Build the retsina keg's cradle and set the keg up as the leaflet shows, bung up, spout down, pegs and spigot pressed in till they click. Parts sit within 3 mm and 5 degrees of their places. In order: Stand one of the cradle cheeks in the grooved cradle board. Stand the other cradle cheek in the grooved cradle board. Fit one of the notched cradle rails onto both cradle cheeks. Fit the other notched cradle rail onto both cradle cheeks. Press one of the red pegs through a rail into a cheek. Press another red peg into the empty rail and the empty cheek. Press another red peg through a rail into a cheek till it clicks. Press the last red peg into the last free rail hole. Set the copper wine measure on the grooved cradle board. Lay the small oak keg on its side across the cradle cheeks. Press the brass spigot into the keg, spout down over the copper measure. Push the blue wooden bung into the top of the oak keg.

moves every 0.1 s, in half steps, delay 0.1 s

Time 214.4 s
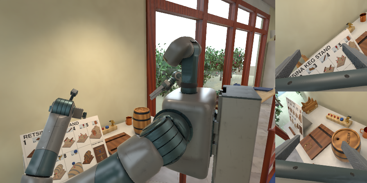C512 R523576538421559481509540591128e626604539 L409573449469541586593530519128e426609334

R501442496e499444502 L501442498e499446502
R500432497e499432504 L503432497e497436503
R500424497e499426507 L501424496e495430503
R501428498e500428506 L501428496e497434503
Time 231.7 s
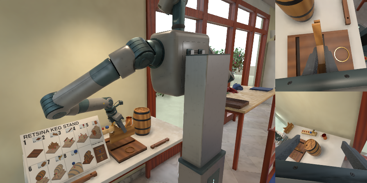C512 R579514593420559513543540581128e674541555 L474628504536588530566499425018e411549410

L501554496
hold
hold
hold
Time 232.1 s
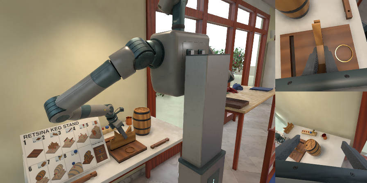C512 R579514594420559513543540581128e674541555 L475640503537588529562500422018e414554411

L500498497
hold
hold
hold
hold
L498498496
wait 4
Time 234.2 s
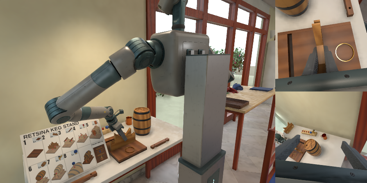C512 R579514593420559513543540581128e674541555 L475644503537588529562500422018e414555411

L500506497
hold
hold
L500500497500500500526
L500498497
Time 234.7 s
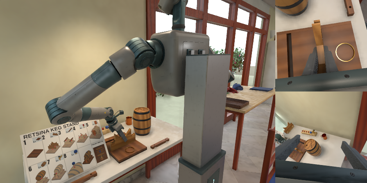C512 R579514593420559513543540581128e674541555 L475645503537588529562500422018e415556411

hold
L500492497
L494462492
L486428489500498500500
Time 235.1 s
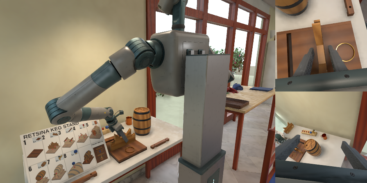C512 R579514594420559513543540581128e674541555 L474645502537588529562500422044e415556411

L468396495500486500500
L451378506497470500500e469440475
L431376521496456499500e471440479
L417380532494448501503e472442487
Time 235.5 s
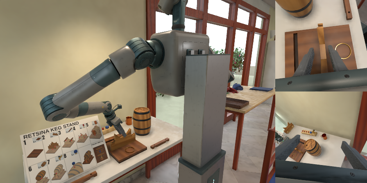C512 R579514593420559513543540581128e674541555 L471632502535588531567500426044e411549407

L398390536494444501500
L386402535494440501500
L371418528494438501500
L360432522496438502500
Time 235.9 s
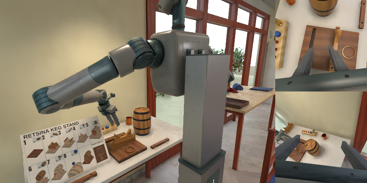C512 R579514594420559513543540581128e674541555 L456614508525590537585498448047e407540405

L351450512495438503500
L347464504495440503500
L344482491496442502500
L343496483496446502500e496474473
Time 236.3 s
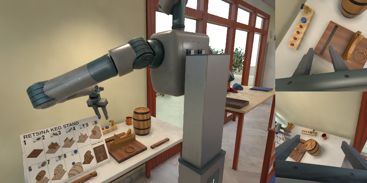C512 R579514593420559513543540581128e674541555 L434605511511591540598498479047e405534402

L345510471496450502500e497474472
L346520464496454502500
L349528457497456503500
L353534449497458503503
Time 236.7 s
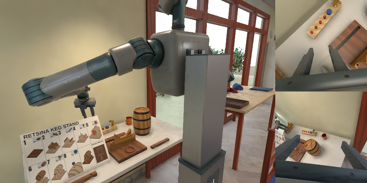C512 R579514593420559513543540581128e674541555 L410606508500592539600498507047e405530397

L358538443499462502500
L360542440499464502500
L363544437499466502500
L366544434497468503500
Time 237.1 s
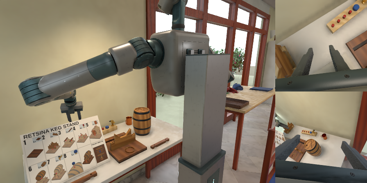C512 R579514593420559513543540581128e674541555 L387612500491593537596498528050e405529393

L367546429496468502500
L369548426497468500500
L370546425499468502500e499506507
L375546426499468502500
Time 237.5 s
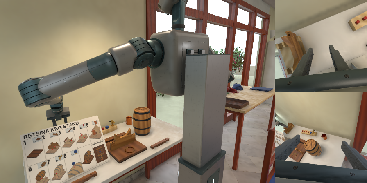C512 R578514593420559513543540581128e674541555 L366619490485593533590499544050e406530392

L390542433497470503500
L408538445499470502500
L440526463499478502500
L468514479
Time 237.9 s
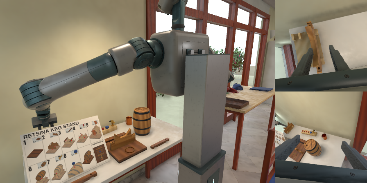C512 R578514593420559513543540581128e674541555 L348626480480593530582499558050e406532394

hold
hold
hold
hold
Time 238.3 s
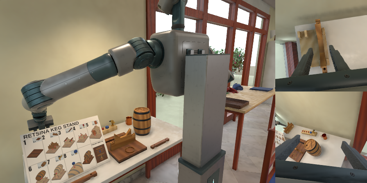C512 R578514593420559513543540581128e674541555 L344628477478593528578499563050e406533395

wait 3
L503498500
hold
hold
L495528509
L488556518499500502500
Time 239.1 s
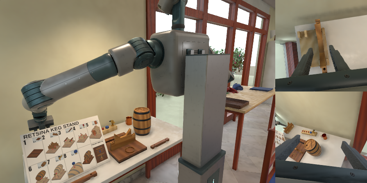C512 R578514593420559513543540581128e674541555 L344628477478593528578500563050e406533395

L483582524
L480586525
L485568519
L490544512499498502460
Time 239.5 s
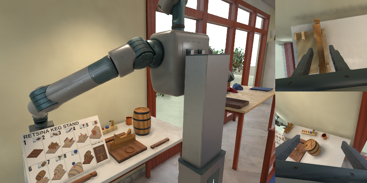C512 R578514593420559513543540581128e674541555 L341640481478593528578500562050e407539403

L495522503500498500460
L498508499500500500460
L501502498502500501482
hold
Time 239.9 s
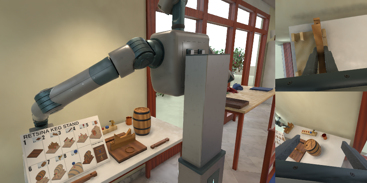C512 R579514593420559513543540581128e674541555 L340644482478593528578500563018e408543409

hold
L501498498
L501472498
L504444501500502500500
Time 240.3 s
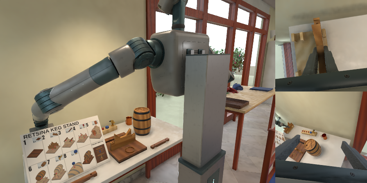C512 R579514593420559513543540581128e674541555 L340644482477593527578500563018e408543409

L517420511500508500500
L537412525500518500500
L570428550503526500500
L598448570503532500500
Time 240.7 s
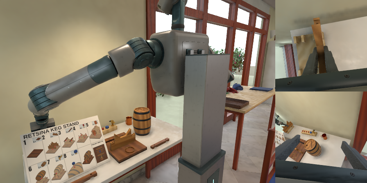C512 R578514593420559513543540581128e674541555 L343634485478593529581501559018e406538404

L620468583503536500500
L630480588502538501500
L635486588503540500500
L636490586501540498500
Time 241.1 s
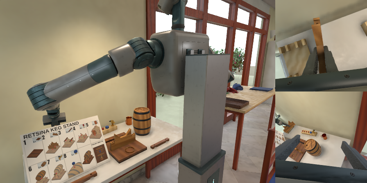C512 R578514593420559513543540581128e674541555 L358629495483593533589501545018e406536402

L639494583501542498500e499512533
L641496580500542500500
L644498577502546501500
L646498571502548501500
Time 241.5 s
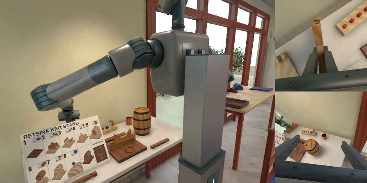C512 R578514593420559513543540581128e674541555 L382628510491593536598501522018e406538406

L649500565501552498500
L651500559500554500500
L654502552500556500500
L658502544500560500500
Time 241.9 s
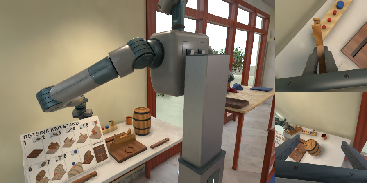C512 R579514593420559513543540581128e674541555 L405629520501593537600501494018e407542413

L660502535500564500500e507516555
L660502525498568499500
L661502515498572499500
L660508507498576499500
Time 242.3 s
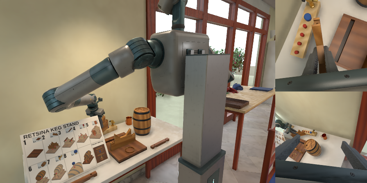C512 R579514593420559513543540581128e674541555 L429629526513593534592502461018e408545420

L646522496498576499500
L624538488497572500500
L584552489498552499500
L546558491
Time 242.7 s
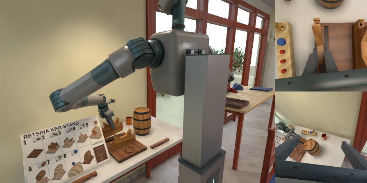C512 R579514594420559513543540581128e674541555 L452634526525593525569501428018e410548429

L516544493500512500500
hold
L500508497
hold
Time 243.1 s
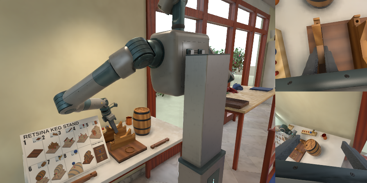C512 R579514594420559513543540581128e674541555 L455640526528593523563500422018e413552432

hold
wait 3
L498496496
L497496495
hold
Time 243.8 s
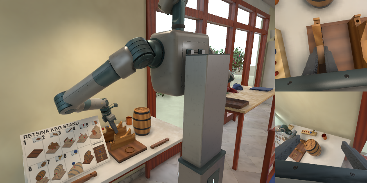C512 R579514594420559513543540581128e674541555 L455641526527593523563501422018e413552433

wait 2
L500498497
hold
L500502497498500499500
L500504497
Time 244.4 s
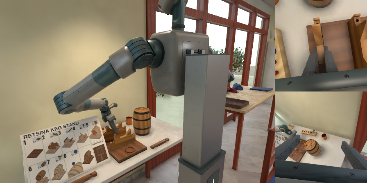C512 R579514594420559513543540581128e674541555 L455641525527593523563501422018e413552432

L500508497
L500510497
L500512497
L500512497
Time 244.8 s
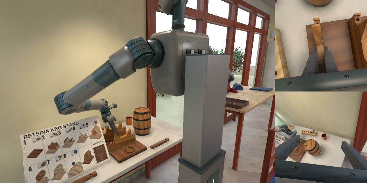C512 R579514594420559513543540581128e674541555 L455642525528593522563499422018e413553433

L500512497
L500512497
L500512497
L500508497
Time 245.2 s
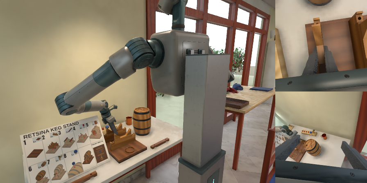C512 R579514594420559513543540581128e674541555 L455645525528593522563499422018e414554433

hold
hold
hold
L500502497501500498526
L500500497
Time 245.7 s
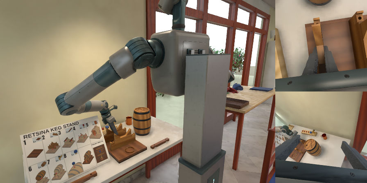C512 R579514593420559513543540581128e674541555 L455645525528593522563500422018e414554433

hold
L500488497
L496460492
L495424488501502498500
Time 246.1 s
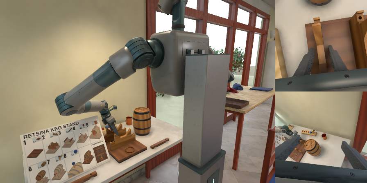C512 R579514594420559513543540581128e674541555 L455645525529593523563500422044e414554433

L509390476512510482500
L534370465526518465500
L565368452541520451500
L588370446551516441500e493476367
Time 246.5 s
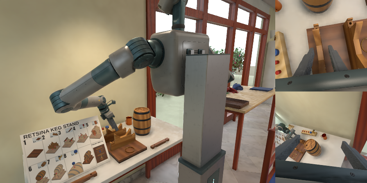C512 R579514594420559512543540581128e674541555 L456631523535590526560499420044e410548426

L607380443559508440500
L615388445564500441497
L617404451566488445500e545528361
L615420460563478448500e556540375
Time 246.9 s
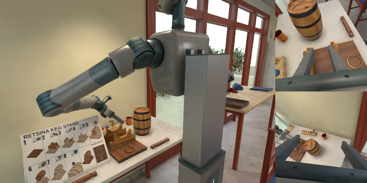C512 R579514593420559513543540581128e674542555 L471613515562565544555505416041e410546405

L605444470555470458500e566552394
L593468478545464464500e580568408
L587492486533458475500e596582418
L590516491520452482500e610594429
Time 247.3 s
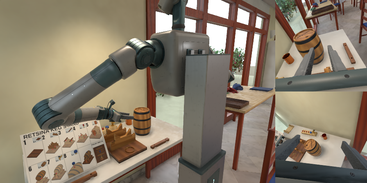C512 R579514593420559513543540581128e674541555 L488602509567532567567515427041e418552388

L593538496508452491500
L591554500493458499500e552562506
L584564502481464505500e512542551
L578576502470474512500e478526596
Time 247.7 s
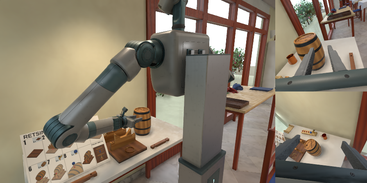C512 R579514593420559513543540581128e674541555 L500605509552522582582515444041e433565380

L575586500460486517500
L573594496454496522500
L577604491446510528500
L585614487438524532500
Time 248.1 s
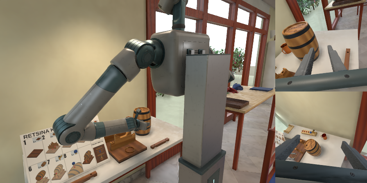C512 R579514594420559513543540581128e674541555 L514618510538539584588512455041e430570396

L586616483432538535500
L582612482431548534500
L565594481439550530500
L548572482448546525500
